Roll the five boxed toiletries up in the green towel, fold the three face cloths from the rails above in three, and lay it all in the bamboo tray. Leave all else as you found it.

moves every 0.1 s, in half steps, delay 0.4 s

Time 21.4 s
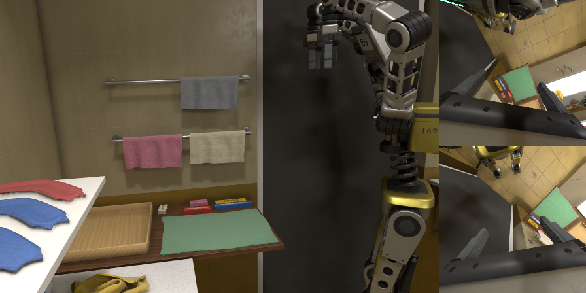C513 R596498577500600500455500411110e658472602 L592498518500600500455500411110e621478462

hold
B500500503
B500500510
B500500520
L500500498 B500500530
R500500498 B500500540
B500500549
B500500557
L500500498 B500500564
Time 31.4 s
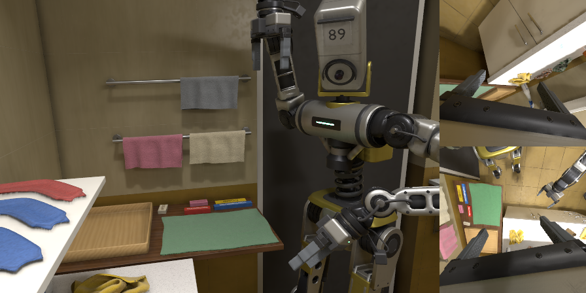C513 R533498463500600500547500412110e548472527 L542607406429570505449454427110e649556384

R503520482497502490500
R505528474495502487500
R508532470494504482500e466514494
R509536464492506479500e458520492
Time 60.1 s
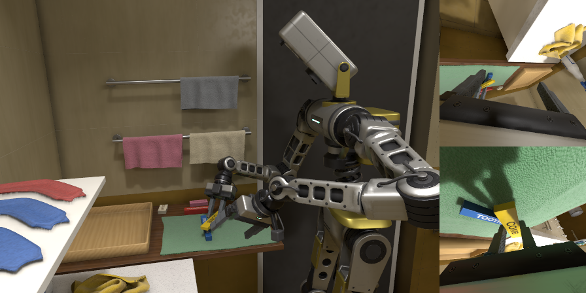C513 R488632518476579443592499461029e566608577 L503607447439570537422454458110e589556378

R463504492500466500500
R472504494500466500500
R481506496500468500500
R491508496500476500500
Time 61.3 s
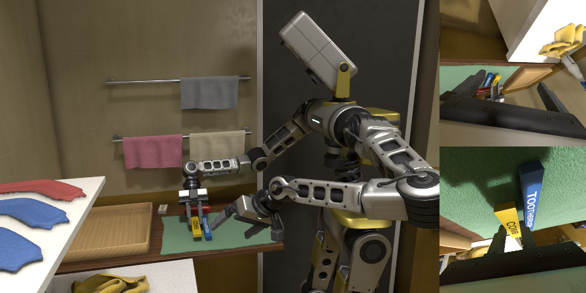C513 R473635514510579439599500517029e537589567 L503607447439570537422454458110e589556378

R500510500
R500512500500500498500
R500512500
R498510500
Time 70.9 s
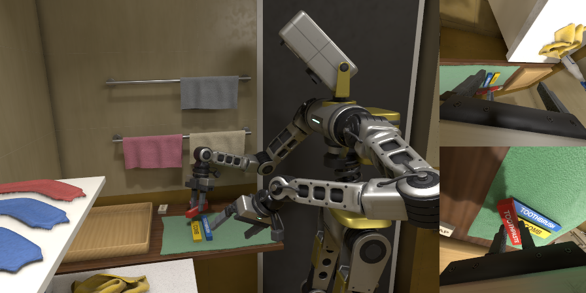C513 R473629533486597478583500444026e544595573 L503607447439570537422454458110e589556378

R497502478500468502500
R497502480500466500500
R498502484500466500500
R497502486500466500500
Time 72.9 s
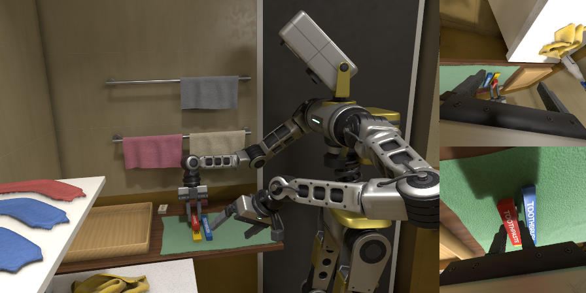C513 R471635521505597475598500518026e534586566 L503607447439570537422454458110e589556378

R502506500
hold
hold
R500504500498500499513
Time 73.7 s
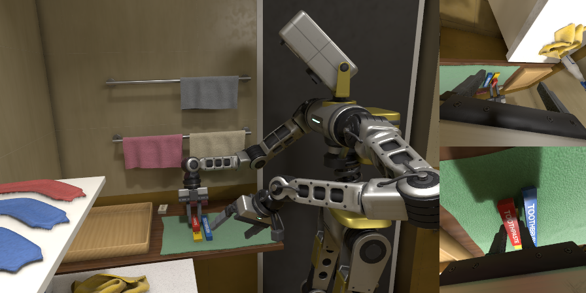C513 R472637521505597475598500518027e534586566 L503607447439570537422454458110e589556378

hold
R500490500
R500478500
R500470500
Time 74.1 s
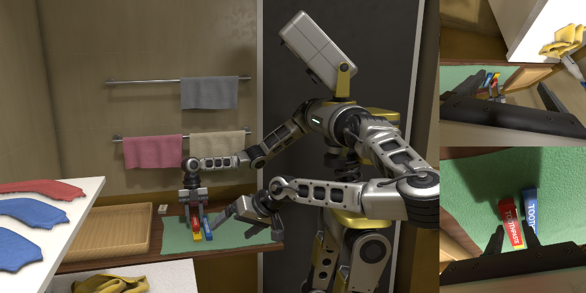C513 R472637521505597474598500518038e534586566 L503607447439570537422454458110e589556378

R500470500500502500505
R500478500500512500500
R500490500500526500503
R500498502500532500500
R500498502498534500503
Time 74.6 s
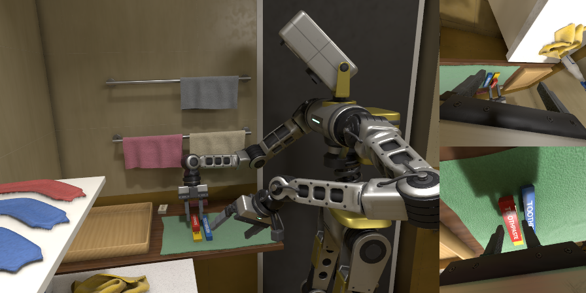C513 R472632521505597474598500518041e534586567 L503607447439570537422454458110e589556378

R500498502498534500500
R503500503498534500504
R501498506498534500500
R502498508500534500503
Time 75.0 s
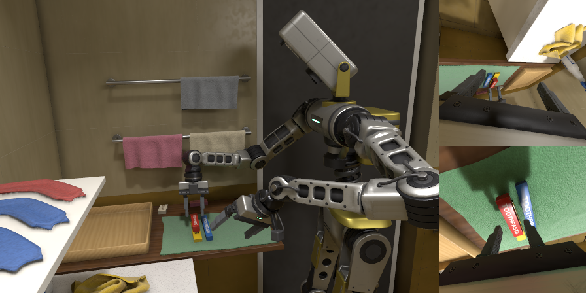C513 R472630522500597474600500500049e536588568 L503607447439570537422454458110e589556378

R502498508500534500500
R504500507498534500503
R504500507498534500500
R504500509500534500503
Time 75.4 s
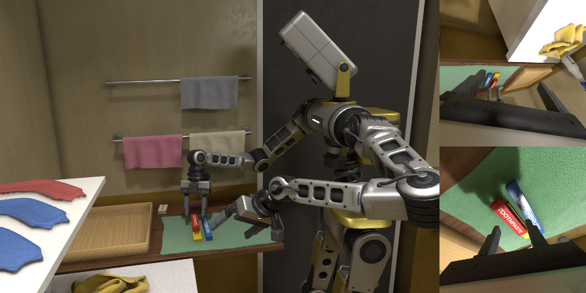C513 R472629523492596473597501474056e540592569 L503607447439570537422454458110e589556378

R504500509500534500500
R502498510500534502503
R503500512499532502500
R503500512498532500504
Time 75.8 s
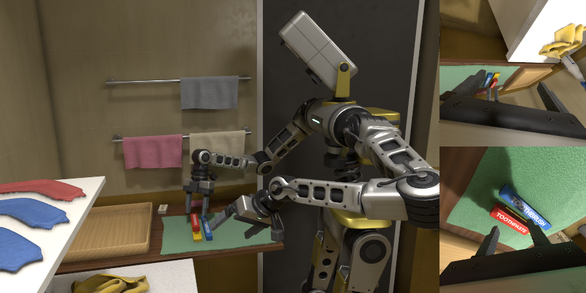C513 R473629524486596475588501453059e542594570 L503607447439570537422454458110e589556378

R503500514500534500500
R503498512500534500503
R505500513500534500500
R505500513498534500503
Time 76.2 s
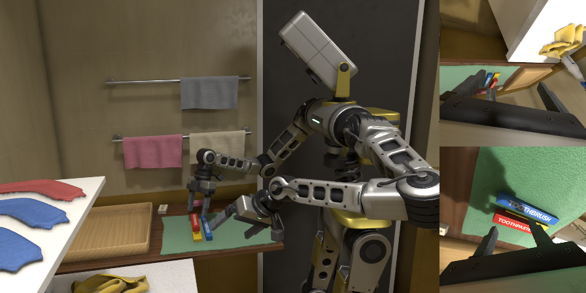C513 R473629526480596479574501433065e546597570 L503607447439570537422454458110e589556378

R503500514498534500500
R501500514500534500503
R499500513500534500500
R501500512500534500503
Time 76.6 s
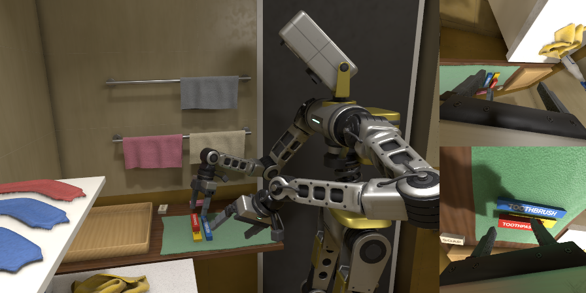C513 R474629529475596484555501416072e549600569 L503607447439570537422454458110e589556378

R501500514500534502500
R500500516501534504500
R498502517501532504500
R498502517501532506505
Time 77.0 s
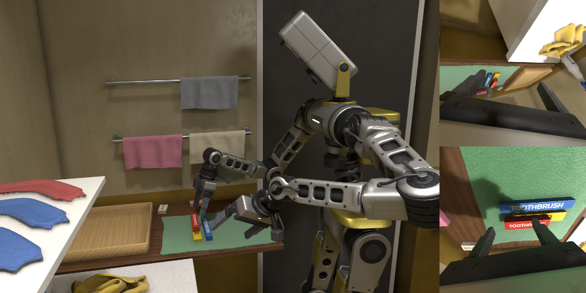C513 R474629532471595490532500405078e551602568 L503607447439570537422454458110e589556378

R498502519501534506500
R497504523503534505500
R496504526503534505500
R498506525501534506505
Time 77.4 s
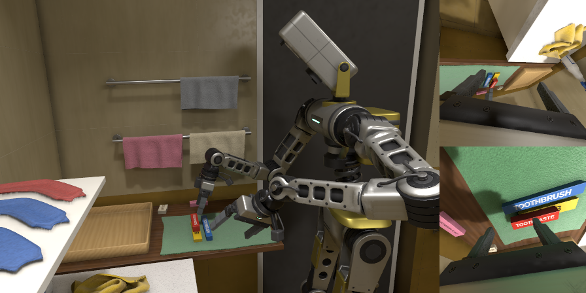C513 R474629536467595499504501400086e553603565 L503607447439570537422454458110e589556378

R498506525501532506500
R498506525503532505500
R498506527503534505500
R498506527501534506504
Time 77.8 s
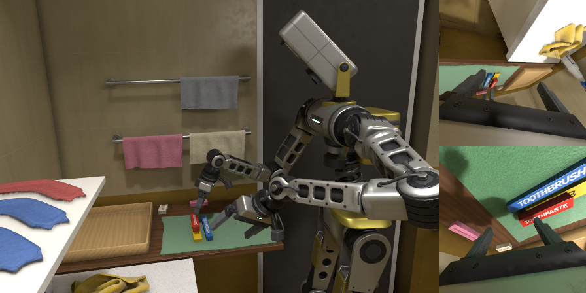C513 R474630540465593509482502402086e555604564 L503607447439570537422454458110e589556378

R497506530501534506500
R497508530503534505503
R497506530503532505500
R497506530503532505500
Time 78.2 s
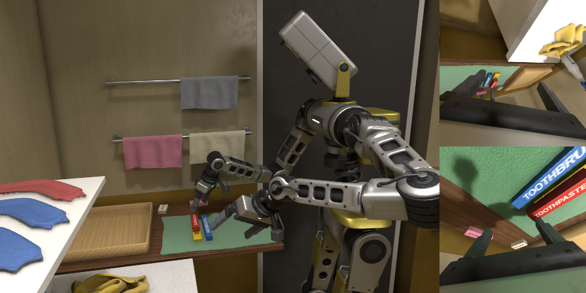C513 R474631546464591519458502409091e556605562 L503607447439570537422454458110e589556378

R497506532501534506500
R497506530503534505500
R497506530505532503500
R497506532507532503503
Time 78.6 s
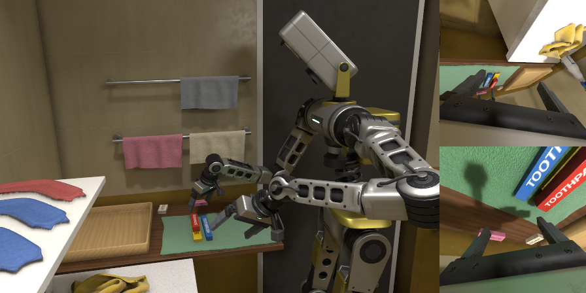C513 R473633553467589530435501424098e556605560 L503607447439570537422454458110e589556378

R498506535507534504500
R498506535507534504500
R498506535507532503500
R496506536507532503500
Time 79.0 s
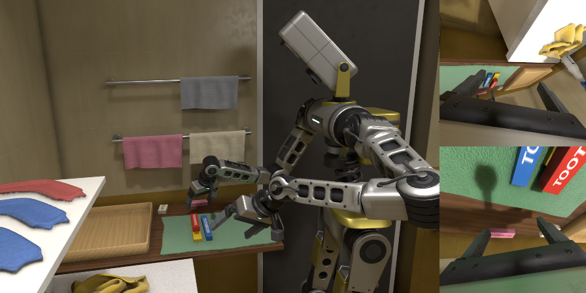C513 R472634559473588540418501443098e554604558 L503607446439570537422454458110e589556378

R498506533507530503500
R499506529505526503500
R499504521505518503500
R497502515504512501500
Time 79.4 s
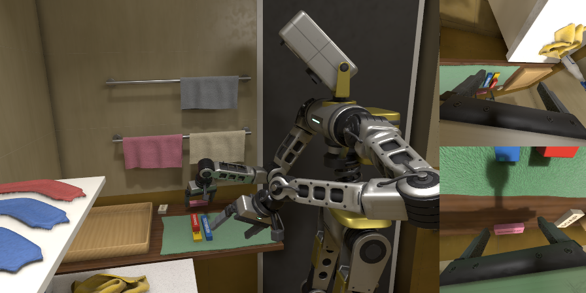C513 R472635566481585549407501462101e551602557 L503607447439570537422454458110e589556378

R500500508502506500500
R500500502500502500500
hold
hold
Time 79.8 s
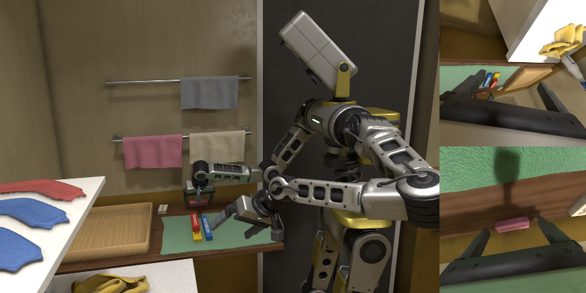C513 R472637573490582556402500482101e547599557 L503607447439570537422454458110e589556378

R499502504
R498506511
R498510517500502500500
R498512517
R497512515
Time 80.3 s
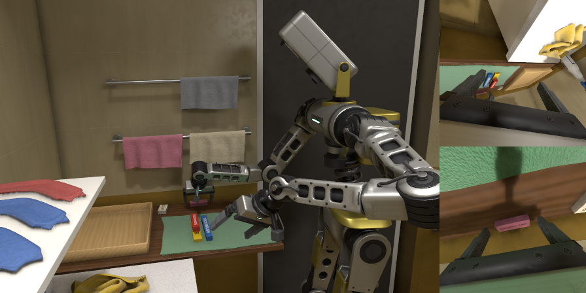C513 R471636573491582556401500484101e547599557 L503607447439570537422454458110e589556378

R497514515
R499512513
R500508508
hold
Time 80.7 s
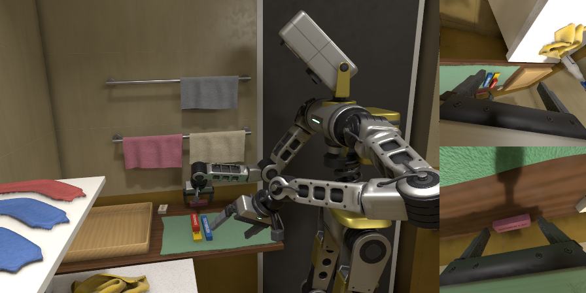C513 R471638576491582557401500484101e547599558 L503607447439570537422454458110e589556378

hold
R498500500
hold
hold
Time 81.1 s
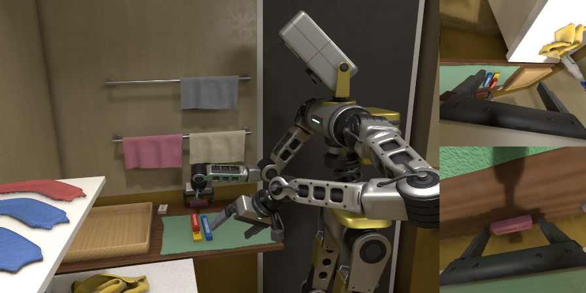C513 R471641579491582557401500484101e547599560 L503607447439570537422454458110e589556378

R500500500500500502495
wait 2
R500500500500500500495
hold
R500500500500500500495
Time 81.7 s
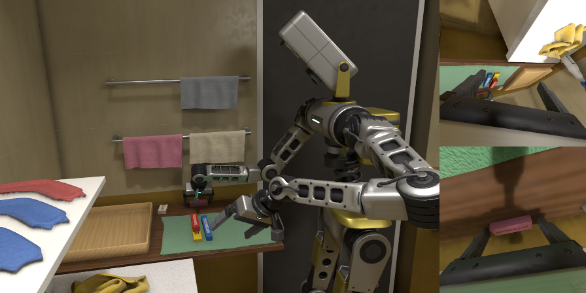C513 R471641579491582557401499484096e547599560 L503607447439570537422454458110e589556378

hold
R500500500500500500495
hold
R500500500500500500495
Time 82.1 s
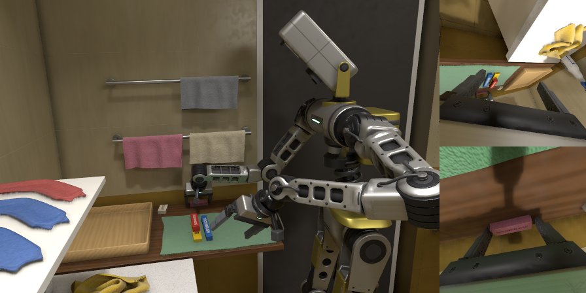C513 R471641579491582557401499484086e547599560 L503607447439570537422454458110e589556378

hold
R500500500500500500495
hold
R500500500500500500495
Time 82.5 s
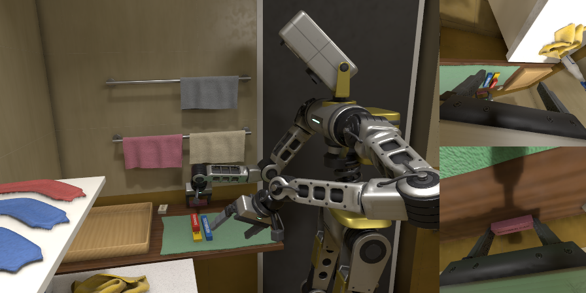C513 R471641579491582557401499484079e547599560 L503607447439570537422454458110e589556378

hold
R500500500500500500504
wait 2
R503490493
R503480487500498498500
R504472481500496498500
R503472477500492498500
R506478472500482500500
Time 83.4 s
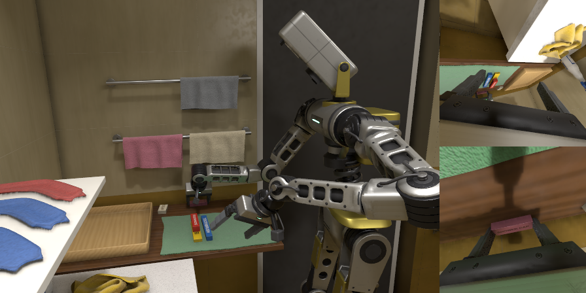C513 R471641579491582557401499484078e547599560 L503607447439570537422454458110e589556378

R507484470500472500500
R509486469500468500500
R509488469500468500500
R509492469500468500500
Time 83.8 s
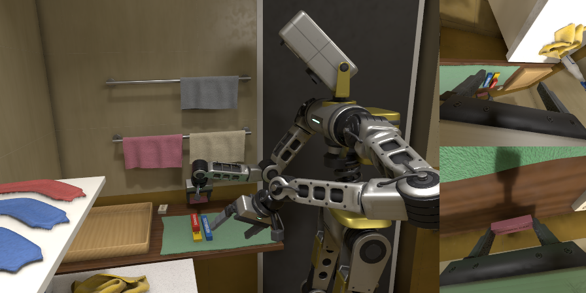C513 R471635574487582556403500477078e548600558 L503607447439570537422454458110e589556378

R511494469500468500500e527516516
R511494469500468500500
R511494467500466500500
R509496467500466500500
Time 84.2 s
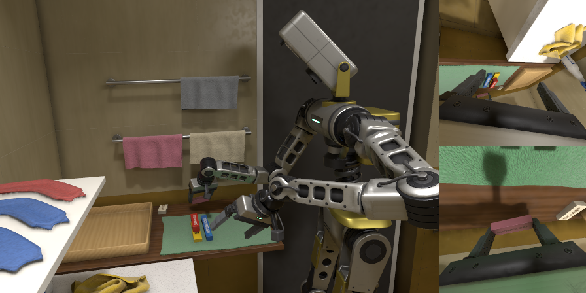C513 R473632567476582552410500457078e553603559 L503607447439570537422454458110e589556378

R509496467500468500500
R506496466500468500500
R504498464500466500500
R503498462500466500500
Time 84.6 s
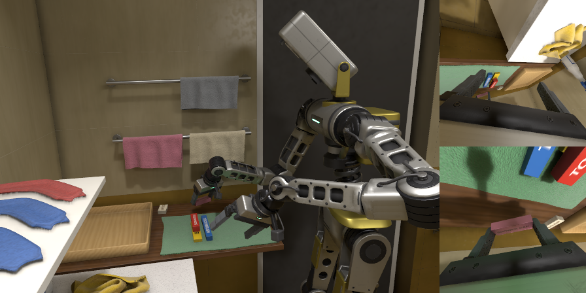C513 R475631561463582544423500436078e559607562 L503607447439570537422454458110e589556378

R504498458498468500500
R506498455498468500500
R503498454500468500500
R505500453500466500500
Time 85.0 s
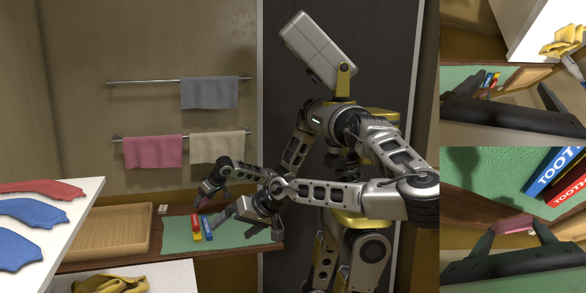C513 R477630552453582533444500417078e564609564 L503607447439570537422454458110e589556378

R505500453500466500500
R506498455500466500500
R504498456500468500500
R505500460500468500500
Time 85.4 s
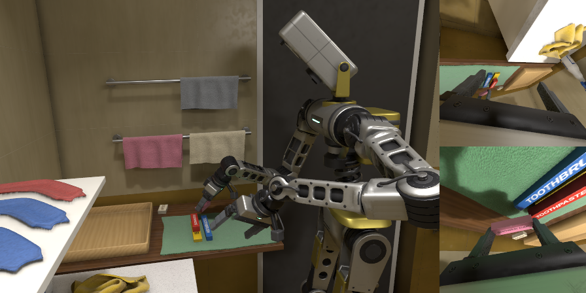C513 R478630542446582520465500406078e566610566 L503607447439570537422454458110e589556378

R504498464500468500500
R503498470498466499500
R502498475498466499500e494496526
R502500483500470500500e494496528
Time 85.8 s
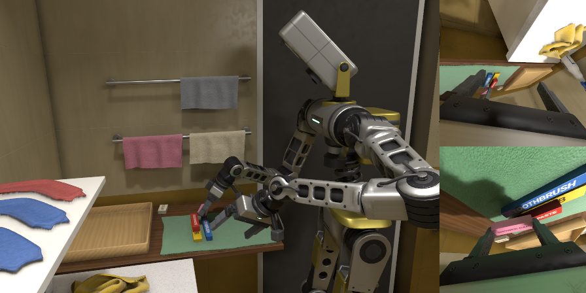C513 R479630534443582508486500401078e566610567 L503607447439570537422454458110e589556378

R502504491500478500500
R501512496500488500500
R500518498
R500518500500498500500
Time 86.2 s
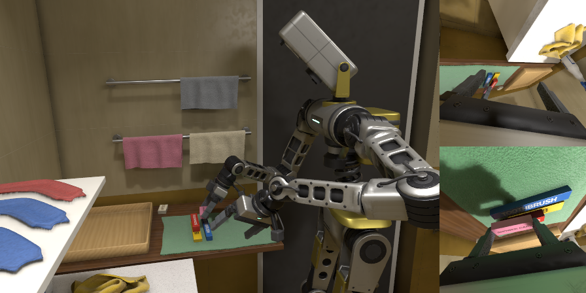C513 R479629527444582492513500401078e565609572 L503607447439570537422454458110e589556378

R500514500
hold
hold
hold
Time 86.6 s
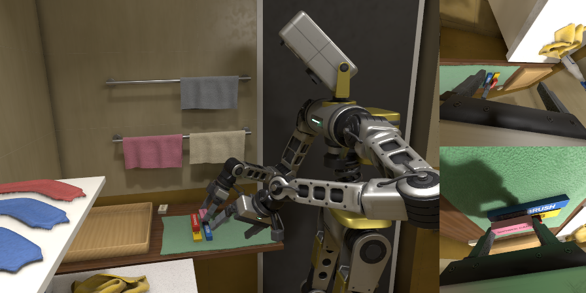C513 R479632527444582489519500402078e566609573 L503607447439570537422454458110e589556378

R502502500
R502504501
R502508501
R502508501
R502508501
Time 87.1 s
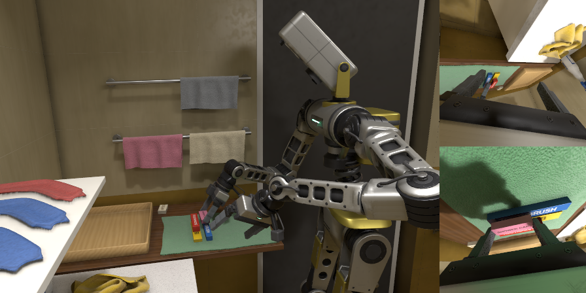C513 R479633527444582489519500402078e566609573 L503607447439570537422454458110e589556378

R502508501500502502500
R502506500
R502504500
hold
